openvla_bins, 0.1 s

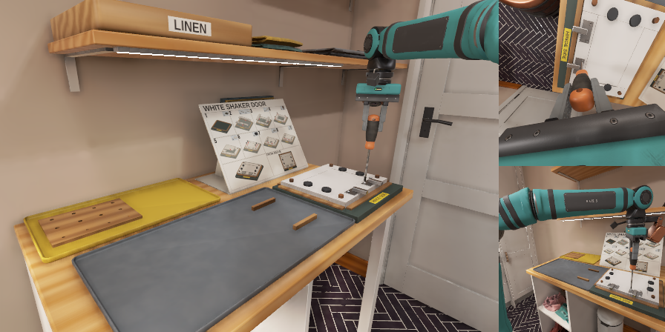R 358 -115 834, -1 95 30, -94 -11 32, 31. Base. Camera 352, 1 -95 -30

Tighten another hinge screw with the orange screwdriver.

128 128 128 129 90 117 59 128 128 128
